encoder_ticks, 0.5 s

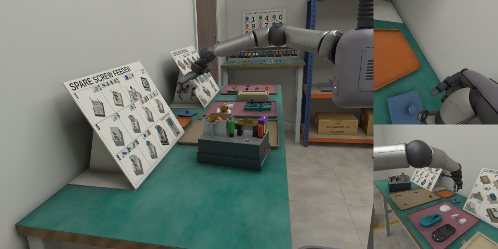R joints 108 42 55 65 -70 -39 5, 664 -241 81, 0 0 -100, 97 22 0, 18, tips 12 18 105, 13 61 105, 5 37 62, -8 34 55. Torso joints 690. Base. Camera 299 1001 369, 27 -91 -30, -96 -27 -6
3280,2521,2670,2784,1247,1605,2103,18,12,18,105,13,61,105,5,37,62,-8,34,55,690,0,0,2048

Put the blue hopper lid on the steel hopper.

3269,2522,2664,2785,1246,1623,2103,18,13,18,105,13,61,105,5,37,62,-8,34,55,690,0,0,2048
